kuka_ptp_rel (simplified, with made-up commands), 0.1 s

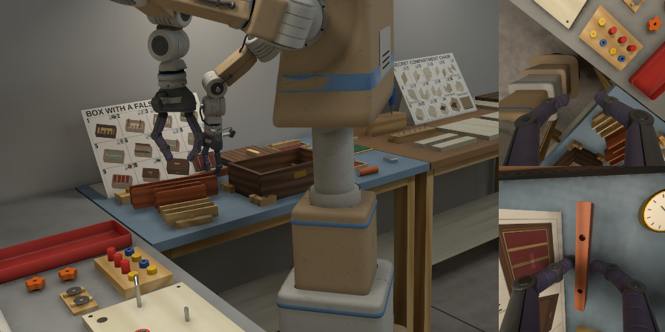R joints 75 24 -124 50 -46 -1 -17, 501 -386 845, 19 -15 -97, -77 59 -24, 26, tips 0 -22 146, 0 21 146. L joints 115 36 -113 134 -71 8 8, 290 239 1075, 0 0 -100, 100 3 0, 34, tips 0 26 146, 0 -25 147. Torso joints 634. Base. Camera -277 1333 1381, 34 -90 -27, -94 -33 -7

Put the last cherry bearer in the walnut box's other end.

R: GRIP(18.1)
L: GRIP(34.0)
